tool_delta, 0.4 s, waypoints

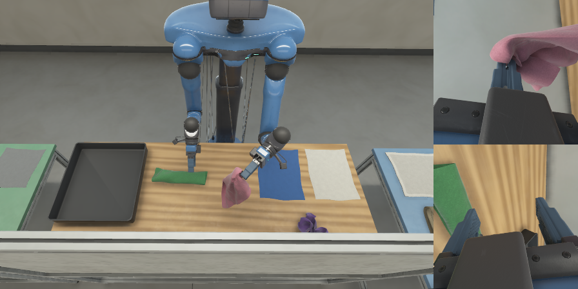R -120 1100 563, -1 71 -71, -1 -71 -71, 84. L 119 852 401, -69 26 -68, 18 97 18, 2. Base. Camera 1278, 1 84 54, 100 -1 0

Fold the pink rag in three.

R501500501500501499500 L500500500500500500499 B500500500
